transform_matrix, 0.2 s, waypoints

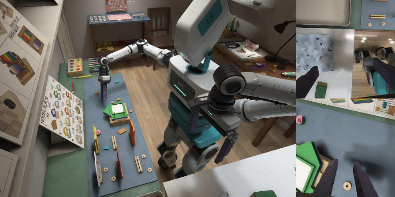R 455 -418 68, 23 40 -89, 8 -92 -39, 36. L 287 334 403, 0 0 -100, 0 -100 0, 128. Base. Camera 634 570 912, -36 -67 -65, -89 45 3
right matrix: 0.970 0.083 0.227 0.455 -0.015 -0.916 0.400 -0.418 0.241 -0.392 -0.888 0.068; gripper: 0.036
left matrix: 1.000 0.000 0.000 0.287 0.000 -1.000 0.000 0.334 0.000 0.000 -1.000 0.403; gripper: 0.128
base: 0.000 0.000 0.000

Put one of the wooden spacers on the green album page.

right matrix: 0.974 0.211 0.087 0.428 0.189 -0.960 0.209 -0.419 0.128 -0.187 -0.974 0.062
left matrix: 1.000 0.000 0.001 0.287 0.000 -1.000 0.000 0.334 0.001 0.000 -1.000 0.403
